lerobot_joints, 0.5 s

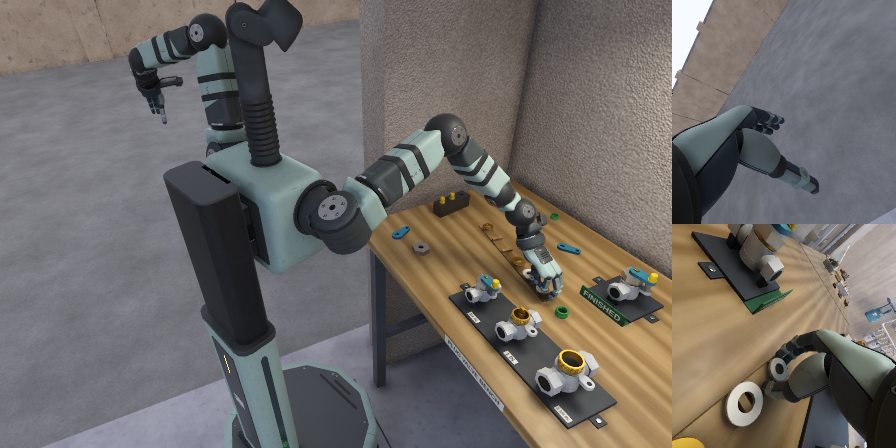R joints 115 4 -21 85 23 -30 80, 487 -471 18, 1 -1 -100, -25 -97 1, 35, tips 13 15 104, 20 63 105, 5 63 105, -8 34 55. L joints 167 10 -115 111 -43 -23 -7, 74 630 318, 0 2 -100, -31 -95 -2, 81, tips 13 10 103, 18 -89 104, 3 -89 105, -11 -90 102. Torso joints 718. Base. Camera -384 -748 810, 52 63 -58, 74 -67 -7
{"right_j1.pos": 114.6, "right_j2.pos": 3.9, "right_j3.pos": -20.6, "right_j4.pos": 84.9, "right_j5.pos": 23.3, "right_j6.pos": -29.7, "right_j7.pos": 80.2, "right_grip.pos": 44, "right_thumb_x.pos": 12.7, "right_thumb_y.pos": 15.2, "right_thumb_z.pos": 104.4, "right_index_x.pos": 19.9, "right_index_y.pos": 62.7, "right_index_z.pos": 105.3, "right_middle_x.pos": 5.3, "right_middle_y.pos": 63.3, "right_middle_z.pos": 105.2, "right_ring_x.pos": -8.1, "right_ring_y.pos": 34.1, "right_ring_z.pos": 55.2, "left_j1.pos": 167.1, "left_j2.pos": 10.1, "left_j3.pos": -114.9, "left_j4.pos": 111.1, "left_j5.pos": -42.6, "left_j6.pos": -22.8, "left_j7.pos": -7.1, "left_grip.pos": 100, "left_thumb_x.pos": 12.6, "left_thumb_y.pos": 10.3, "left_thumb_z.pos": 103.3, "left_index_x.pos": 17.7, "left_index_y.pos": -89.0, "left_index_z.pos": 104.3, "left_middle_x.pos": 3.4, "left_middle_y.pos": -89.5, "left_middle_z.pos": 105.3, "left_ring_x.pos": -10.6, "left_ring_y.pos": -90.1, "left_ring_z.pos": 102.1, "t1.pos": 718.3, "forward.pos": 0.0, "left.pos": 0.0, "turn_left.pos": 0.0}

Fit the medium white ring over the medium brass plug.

{"right_j1.pos": 115.1, "right_j2.pos": 3.7, "right_j3.pos": -20.8, "right_j4.pos": 85.1, "right_j5.pos": 23.5, "right_j6.pos": -29.9, "right_j7.pos": 80.0, "right_grip.pos": 28, "right_thumb_x.pos": 12.7, "right_thumb_y.pos": 21.1, "right_thumb_z.pos": 104.5, "right_index_x.pos": 19.9, "right_index_y.pos": 57.2, "right_index_z.pos": 105.3, "right_middle_x.pos": 5.3, "right_middle_y.pos": 57.6, "right_middle_z.pos": 105.3, "right_ring_x.pos": -8.2, "right_ring_y.pos": 34.3, "right_ring_z.pos": 54.8, "left_j1.pos": 167.2, "left_j2.pos": 10.1, "left_j3.pos": -114.9, "left_j4.pos": 111.1, "left_j5.pos": -42.6, "left_j6.pos": -22.8, "left_j7.pos": -7.1, "left_grip.pos": 100, "left_thumb_x.pos": 12.6, "left_thumb_y.pos": 10.3, "left_thumb_z.pos": 103.3, "left_index_x.pos": 17.8, "left_index_y.pos": -89.0, "left_index_z.pos": 104.3, "left_middle_x.pos": 3.4, "left_middle_y.pos": -89.5, "left_middle_z.pos": 105.3, "left_ring_x.pos": -10.6, "left_ring_y.pos": -90.1, "left_ring_z.pos": 102.1, "t1.pos": 718.3, "forward.pos": -0.1, "left.pos": 0.0, "turn_left.pos": 0.0}
